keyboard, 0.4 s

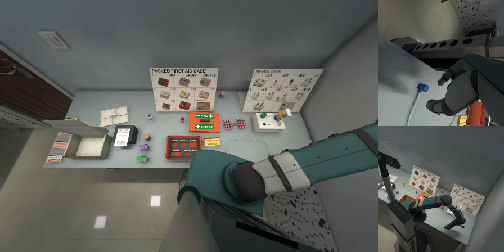R 545 741 139, -34 85 41, -49 21 -85, 22, tips 15 21 124, 15 72 125, 6 43 75. Base. Camera 822, 0 92 40, 100 0 0

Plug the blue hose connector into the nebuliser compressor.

> a1 f8 s14 k8 e7 j6
